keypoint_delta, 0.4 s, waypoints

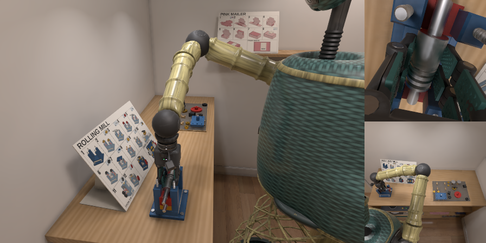R -53 517 575, 0 100 0, -99 0 14, 33. Base. Camera 624, -1 44 90, 100 1 0

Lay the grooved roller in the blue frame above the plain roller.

R500500500511500499489500502
